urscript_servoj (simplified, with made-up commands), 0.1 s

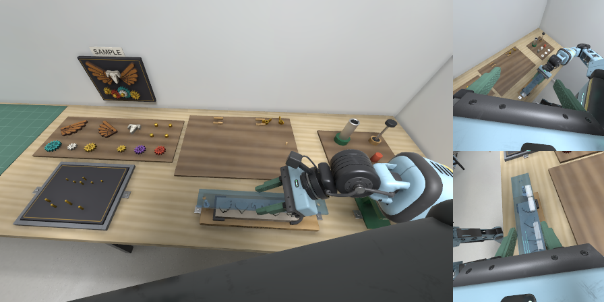R joints 48 66 -46 138 -105 48 -19, 350 -141 96, 19 71 -68, 97 -25 0, 50. L joints 122 32 -40 110 -76 89 18, 401 59 528, 27 -72 -64, -94 -35 0, 110. Torso joints 430. Base. Head -11 51. Camera 176 -15 534, 62 -12 -78, -20 -98 0
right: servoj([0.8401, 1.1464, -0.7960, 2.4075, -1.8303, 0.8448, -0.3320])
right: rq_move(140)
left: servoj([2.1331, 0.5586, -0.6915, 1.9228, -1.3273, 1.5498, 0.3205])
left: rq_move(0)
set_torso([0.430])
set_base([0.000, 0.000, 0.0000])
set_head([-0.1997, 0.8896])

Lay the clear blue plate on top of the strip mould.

right: servoj([0.8291, 1.1519, -0.7985, 2.4009, -1.8292, 0.8328, -0.3472])
right: rq_move(154)
